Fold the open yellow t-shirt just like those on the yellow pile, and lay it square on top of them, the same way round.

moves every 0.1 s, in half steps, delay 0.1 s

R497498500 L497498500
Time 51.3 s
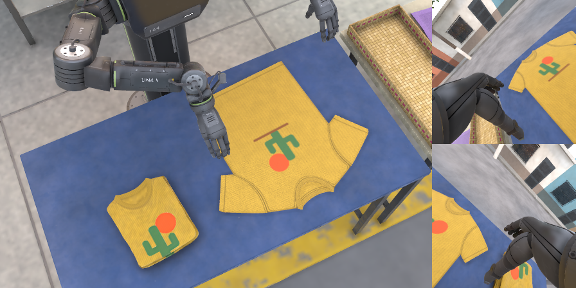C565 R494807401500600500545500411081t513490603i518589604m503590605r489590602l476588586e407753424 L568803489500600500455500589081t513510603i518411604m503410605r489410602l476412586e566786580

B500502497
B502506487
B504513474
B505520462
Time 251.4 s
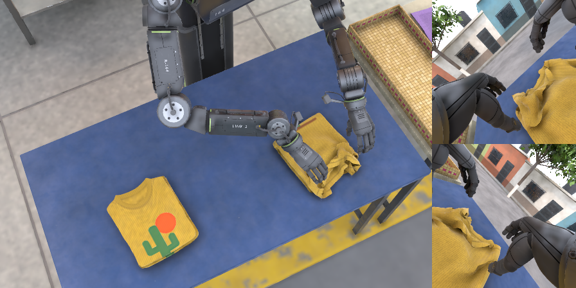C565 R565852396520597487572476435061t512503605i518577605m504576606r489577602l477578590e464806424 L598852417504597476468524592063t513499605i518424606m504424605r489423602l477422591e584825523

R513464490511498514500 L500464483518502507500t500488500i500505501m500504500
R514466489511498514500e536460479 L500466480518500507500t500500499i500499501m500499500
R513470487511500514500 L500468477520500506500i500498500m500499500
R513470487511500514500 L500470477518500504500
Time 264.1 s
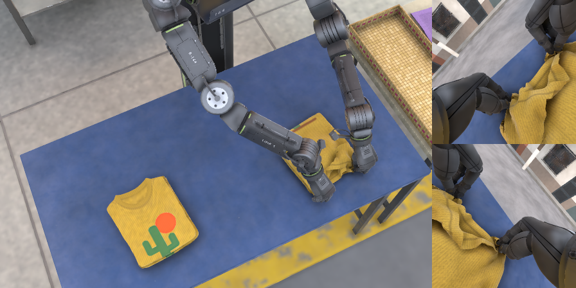C565 R571870384495600508569509428000t510538603i518541605m501545606r490538602l476539592e494800430 L601870404495600507458491590000t512463604i519457606m504457606r489461602l477460592e581812495

R494474506497500497500 L500474503496504499500t508460471
R493464507496500496500 L499464504494506497500
R493454510492500491500 L499456507489506494500
R491450511489498489500 L499450510484506493500
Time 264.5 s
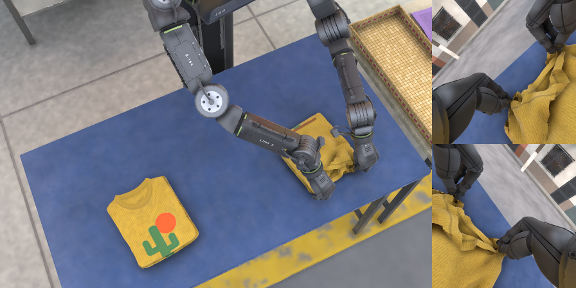C565 R571866384497600506569506428000t510538603i518541605m501545606r490538602l476539592e490800427 L601866404496600505460494591000t512462604i519456606m504457606r489461602l477460592e582813497

R491448511486498486500e448498476 L498448513482504493500
R489450511485496484500 L500450517480504491500
R490456510486496486500 L500456517482504493500
R490464510489498489500 L498464516483504494500
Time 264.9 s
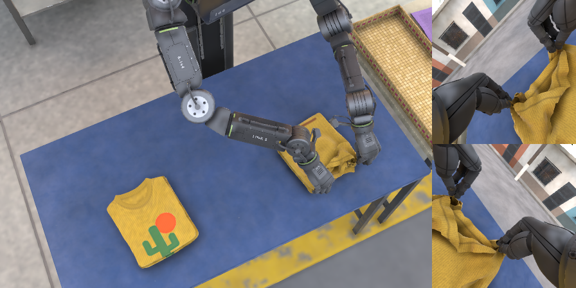C565 R570858386505600498570495429000t510538603i518541605m501545606r490538602l476539592e480800423 L601858405501600495462505592000t512462604i519456606m504457606r489461602l477460592e585816504

R493472507490498490500 L500472514487502496500
R494480506493498493500 L500480511490502496500
R496488504
L499494504
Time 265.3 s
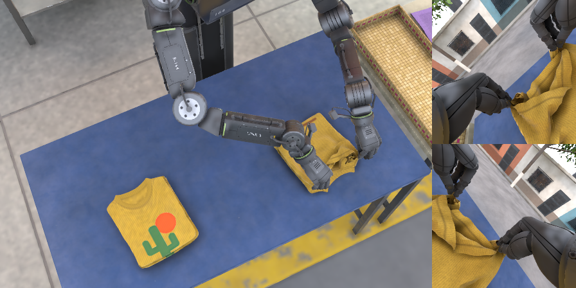C565 R569853386511599492571487430000t510538603i518541605m501545606r490538602l476539592e475801422 L601853407503599487464513592000t512462604i519456606m504457606r489461602l477460592e587818509

hold
hold
hold
R494492506499500499500 L497492506
R490484510 L496484513497500500500
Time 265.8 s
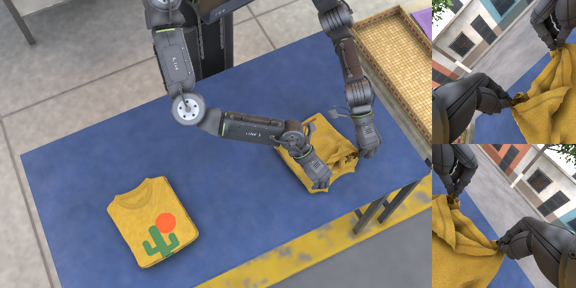C565 R569853386511599492571487431000t510538603i518541605m501545606r490538602l476539592e474801422 L601853407504599487464514592000t512462604i519456606m504457606r489461602l477460592e587818510

R484474515497500497500 L493474521
R479464521497500497500 L490466530496500499500
R472456528496498496500 L486456537494502497500
R467448532496498496500 L484448544494502497500
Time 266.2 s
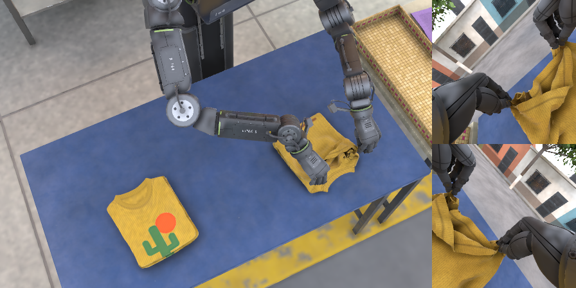C565 R567848389512599491571484431000t510538603i518541605m501545606r490538602l476539592e470801421 L600848411504599485464516592000t512462604i519456606m504457606r489461602l477460592e588819513

R463446537494498494500 L480446548493502499500e519502543
R463446539 L478446549493502499500
R463448542497498494500e456488490 L474448551494502497500
R462450544 L474450551496502499500
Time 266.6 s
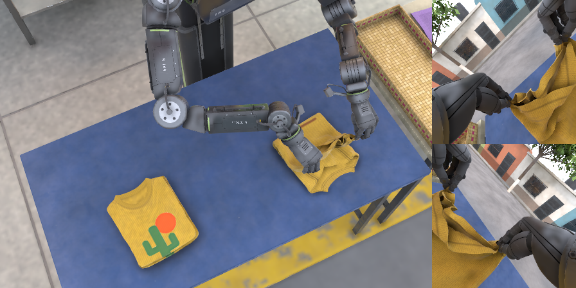C565 R561839395515598488571480432000t510538603i518541605m501545606r490538602l476539592e462800419 L597840418505598481466520592000t512461604i519456606m504457606r489461602l477460592e591820521

R460452545497498497500 L473452552
R461452546 L471452554497502500500
R461454549499498499500 L470454555
R463456551499498499500 L470456555497502500500
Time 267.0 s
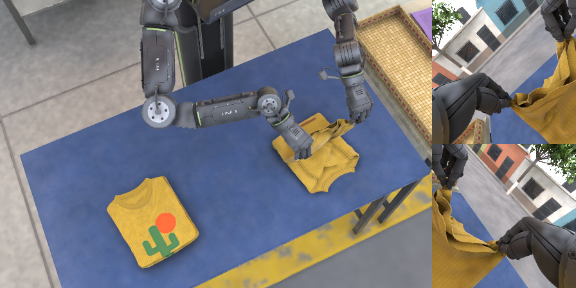C565 R554831402518597486571478433000t510538603i518541605m501545606r490538602l476539592e455798418 L593831427506597478467522592000t512461604i519456606m504457606r489461602l477460592e593820527

R464462546499498499500 L471462551
R470468541 L473468544499502499500
R476476532499500499500 L479476535499500499500
R481482524 L483482525
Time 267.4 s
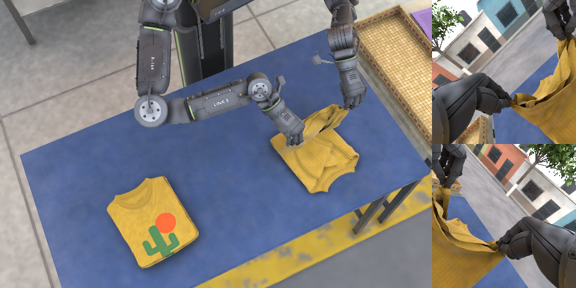C565 R549825410519597486571477434000t510538603i518541605m501545606r490538602l476539592e450797418 L588825435506597477468524592000t512461604i519456606m504457606r489461602l477460592e594820533

R489490514 L490488515
hold
R499498504
hold
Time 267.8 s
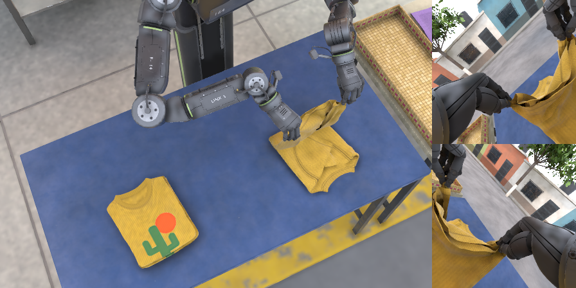C565 R547823412519597485571476434000t510538603i518541605m501545606r490538602l476539592e448797418 L587823438506597477467524591000t512461604i519456606m504457606r489461602l477460592e594820535

hold
R499498501
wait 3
R503502494 L504504496
R506508489499500499500 L509508489499500499500
R511514477e504498499 L514514480496500499500
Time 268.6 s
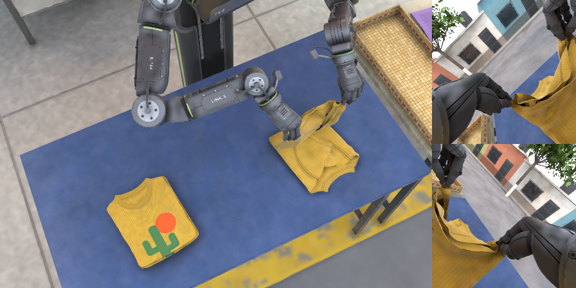C565 R547823412519597485571476434000t510538603i518541605m501545606r490538602l476539592e448797418 L587823437506597477467524591000t512461604i519456606m504457606r489461602l477460592e594820535

R514520469497500497500e507500499 L521520473
R520528461496500496500e508502500 L529528466496498499500
R523536455496502496500 L533536459494498497500
R526540452496502496500 L533540456492498497500
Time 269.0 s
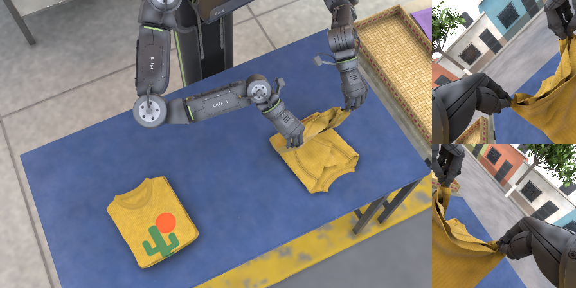C565 R550827407520597484571474434000t510538603i518541605m501545606r490538602l476539592e449797418 L591827433507597475467526591000t512461604i519456606m504457606r489461602l477460592e593820533

R526542452494502494500 L533544459
R524546456496502493500 L531546461493498499500
R522548459 L529548463494498497500
R521552462496502496500 L526550463494498497500
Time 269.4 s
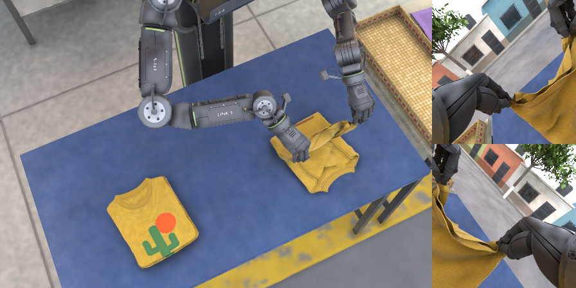C565 R555834398522596481569471434000t510538603i518541605m501545606r490538602l476539592e452800419 L596834425508596472467529590000t512461604i519456606m504457606r489461602l477460592e592821531

R520552463496502496500 L524552465494498497500
R520556466 L523556466
R519558468497502497500 L521558470496498499500
R517554472497502497500 L519554476496498499500
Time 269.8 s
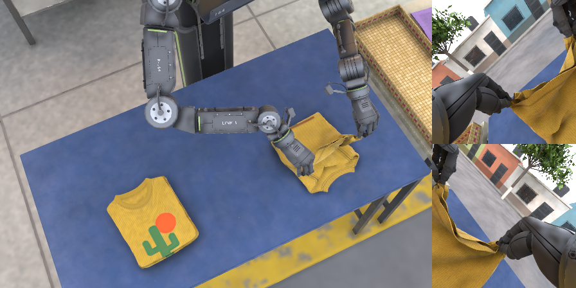C565 R558843392524595480568468434000t510538603i518541605m501545606r490538602l476539592e456803421 L601843419509595470466532589000t512461604i519456606m504457606r489461602l477460592e590822527

R513548479497502497500e525514511 L514548480
R509538486 L511536486497498497500
R507528490 L506526489
R503516494 L503516494
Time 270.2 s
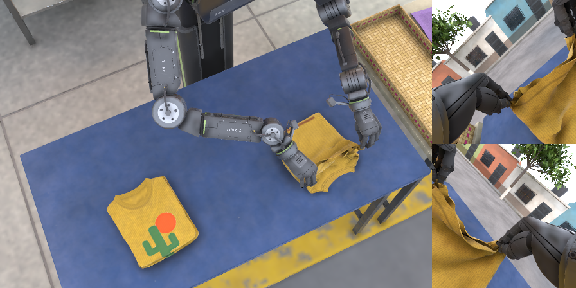C565 R561852387525594478567467434000t510538603i518541605m501545606r490538602l476539592e460806423 L604852415510594468465533588000t512461604i519456606m504457606r489461602l477460592e587823524

hold
hold
hold
hold
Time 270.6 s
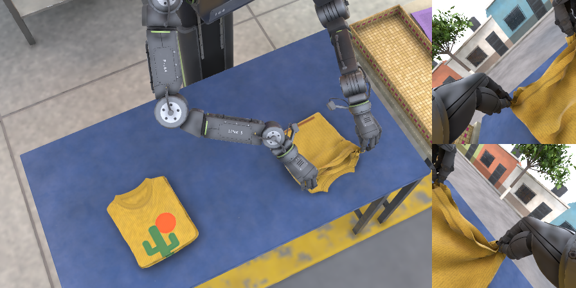C565 R562854386525594478567467434000t510538603i518541605m501545606r490538602l476539592e461807424 L604854414511594468465534587000t513461604i519456606m504457606r489461602l477460592e586823524

hold
hold
hold
hold
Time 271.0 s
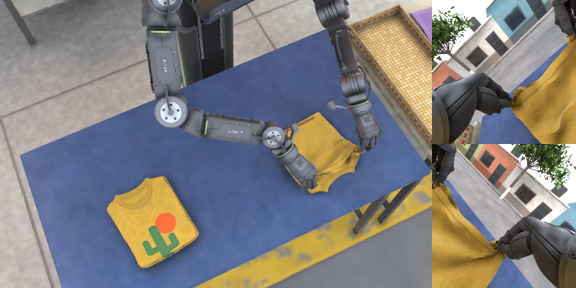C565 R562854386525594478567467434000t510538603i518541605m501545606r490538602l476539592e461807424 L604855414511594468465534587000t513461604i519456606m504457606r489461602l477460592e586823524

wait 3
R501506499500502500500 L500504500501500501500
R503514497501502501500 L501512496
R507524496504502504500 L501524490506498503500
R509532494506502506500 L502532487508498503500
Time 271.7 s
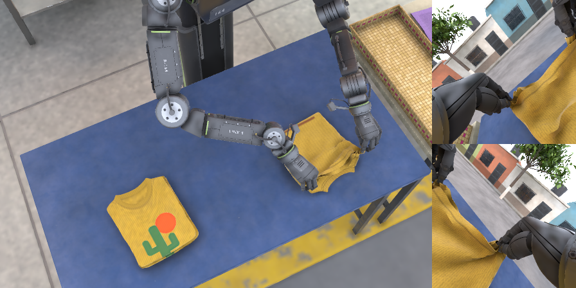C565 R562856386525594478567467433000t510538603i518541605m501545606r490538602l476539592e462807424 L605856413511594469465533588000t513461604i519456606m504457606r489461602l477460592e586823523

R511538494508502509500 L500540489513496504500
R511542497511504511500 L499542487514496506500
R510540499513504513500 L496540490516496507500
R508534500511504511500 L494532491514498506500
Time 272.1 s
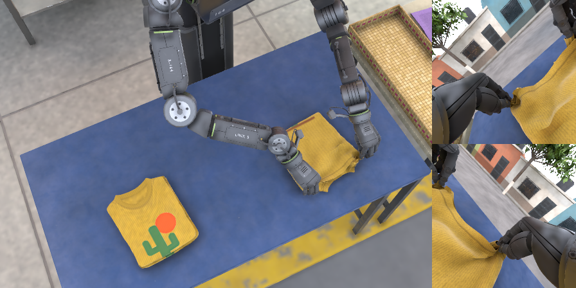C565 R564863385519597483567475431000t510538603i518541605m501545606r490538602l476539592e467807425 L605863411508597476463526589000t513461604i519456606m504457606r489461602l477460592e585823518

R507524501510502510500 L494524494511498506500
R504516501507502507500 L494516497510498504500
L496508499
hold
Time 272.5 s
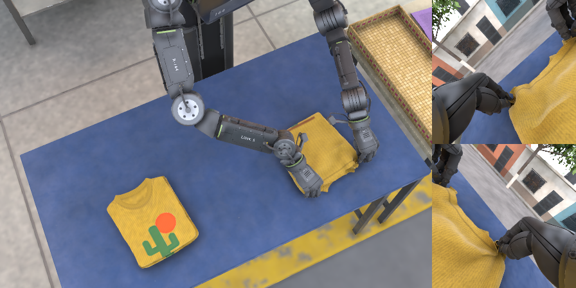C565 R565867385514598489567482428000t510538603i518541605m501545606r490538602l476539592e473807426 L604867410506598483461518590000t513461604i519456606m504457606r489461602l477460592e584822514

hold
hold
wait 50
R504500504501500501500 L500498500
R508500506 L500498497501500501500
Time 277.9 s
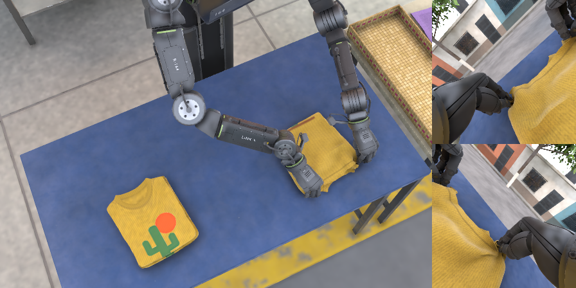C565 R565867385513598489567483428000t510538603i518541605m501545606r490538602l476539592e473807426 L604868410505598483461517590000t513461604i519456606m504457606r489461602l477460592e584821513

R513498507501500501500
R513498507501500501500 L500498497504500501500
R510498504501500501500
L500498500
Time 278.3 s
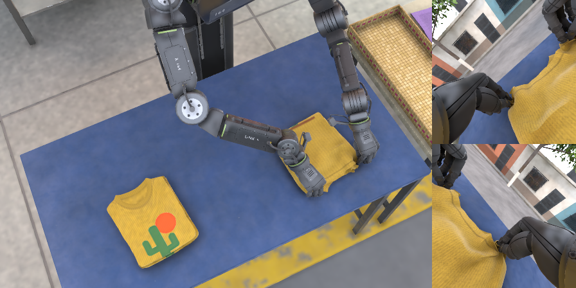C565 R567868386512599490568484428000t510538603i518541605m501545606r490538602l476539592e475806426 L604868409505599485461516591000t513461604i519456606m504457606r489461602l477460592e584821512

L499498501500500500500i495527484
hold
hold
hold
R500498500t509536475i496477486l500501500 L500500500t507464473i495526485m501512492l500499500
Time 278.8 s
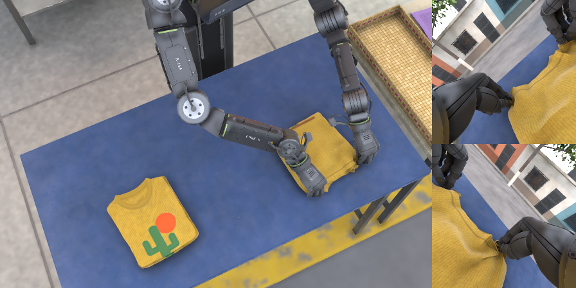C565 R568868386512599490568485428000t510538603i518541605m501545606r490538602l476539592e476806426 L604868409504599485461515591000t513460604i519456606m504457606r489461602l477460592e584821512

R500498497501500501500t506522487i498488493m503494495r499507501l499505501 L501498499501500501500t503478486i497514493m500505496r500494501l499494501
R500498497t503497499i499507500m502505499r499518502l499516501 L503498497t501503498i499497499m500492499r500486501l499486501
R501498496503500503500t502482502i500516501m502512500r500517500l500521500 L503498497503500500500t500519501i499486500m501488500r499479501l500481500
R503498497t503479502i499519500m501512499l501515499 L501498496503500500500t499522501i499483500m501485500r500485500l501487499
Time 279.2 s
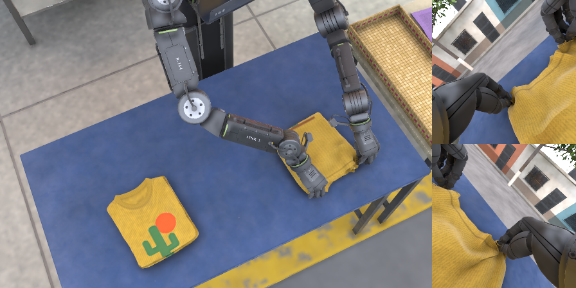C565 R568867385512599491568485428000t510539602i518543605m502548606r489545603l475545593e477806426 L604868409504599486460515591000t513461603i520457605m503455605r489456603l476454593e584820511

R503496497503500503500t503479502i499516499m501510500r501507498l501507499 L501496496504500501500t500520501i498485499r501492499l501494499
R503496497t501492500i500506499m500504499l501503499 L501496496t500508500i499494499m500495500r501498499l501496499
R501496496503500503500t500499500i500499500m500500501r500503500 L501496496504500501500t500501500i499499500
R503496497503500503500m500499500 L501496496t500498501
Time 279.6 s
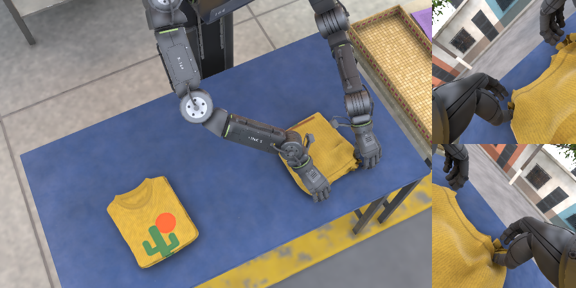C565 R569867384510599492568488428031t513518604i517562605m504560605r490558602l476560592e479805426 L605867408503599488460513591030t513482604i518440605m504441605r490441602l477441592e584819509

R503494497503500503500 L500494494504500501500l500499500
R504490499504500504500 L500488494504500501500i500501500m500501500
R501482499504500504500 L499480496506500503500
R503470500507500507500e511474486 L497470497510500504500
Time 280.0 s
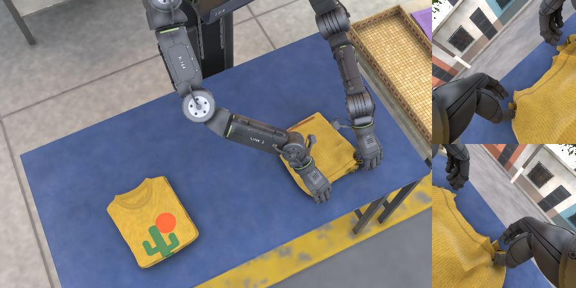C565 R569867384508599494568490428027t513519604i517559605m504559605r490560602l477561592e481803426 L605867407502599490460510591027t513480605i518441605m503441605r490441602l477439591e584818507

R501460501508500509500 L494460497511500506500
R501456507510500510500 L489456500514500506500
R500456514511500511500 L483456503514500506500
R498462518510498510500 L480462506511502506500e510482487
